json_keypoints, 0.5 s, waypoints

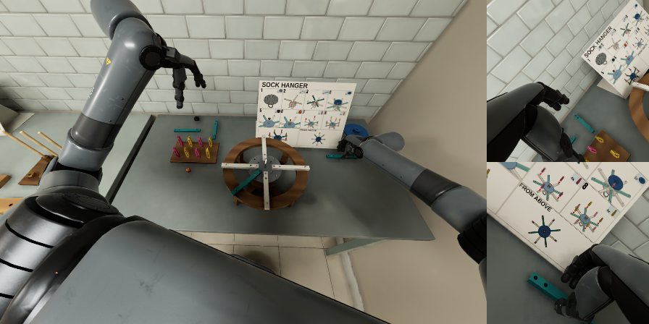R 737 -245 841, 5 2 -100, 94 33 5, 26, tips 17 25 124, 25 68 124, 6 68 125, -13 41 67. L 499 339 1159, 1 0 -100, -100 1 -1, 96, tips 17 13 122, 29 -106 123, 6 -107 125, -13 -40 67. Base. Camera 118 25 1445, 55 20 -81, 35 -94 0
{"right": {"points": [731.1, -247.1, 960.9, 714.8, -252.6, 839.9, 758.5, -237.5, 842.2], "thumb": [17.1, 25.2, 124.0], "index": [25.4, 67.8, 124.5], "middle": [5.6, 68.3, 124.8], "ring": [-13.1, 40.6, 66.6]}, "left": {"points": [498.4, 338.3, 1278.6, 441.0, 339.2, 1158.3, 557.0, 337.8, 1159.0], "thumb": [16.8, 13.0, 121.8], "index": [29.1, -106.0, 123.5], "middle": [5.6, -106.9, 124.6], "ring": [-13.1, -40.0, 66.9]}, "base": [0.0, 0.0, 0.000]}

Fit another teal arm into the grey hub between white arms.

{"right": {"points": [733.3, -243.3, 937.4, 719.9, -248.7, 816.6, 756.9, -235.8, 818.3], "thumb": [17.1, 30.2, 124.0], "index": [25.4, 64.8, 124.5], "middle": [5.6, 64.3, 124.8], "ring": [-13.2, 40.6, 66.4]}, "left": {"points": [498.6, 338.3, 1278.5, 441.3, 339.1, 1158.2, 557.3, 337.8, 1158.8], "thumb": [16.8, 12.6, 122.0], "index": [29.1, -105.9, 123.5], "ring": [-13.0, -40.1, 67.3]}}
